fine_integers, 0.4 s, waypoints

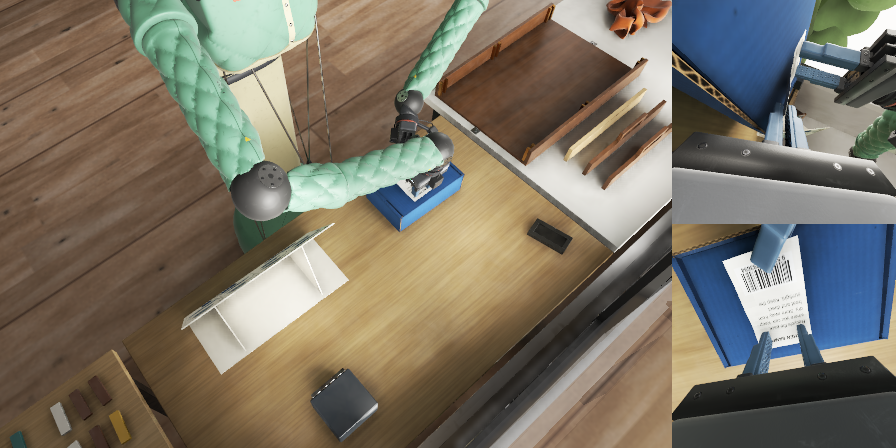R 590 179 92, -14 0 -99, -4 100 1, 36. L 499 182 95, 69 -66 -28, 26 -13 96, 6. Base. Camera 1163 -440 1333, -43 25 -87, 57 82 -5
58955,17949,9160,533,-30024,-40,3588,49915,18154,9497,16950,8135,4996,571,0,0,0

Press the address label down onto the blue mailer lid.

58884,17908,8491,513,-30000,95,3597,46100,18054,10959,17088,8063,5167,1340,10,-2,0
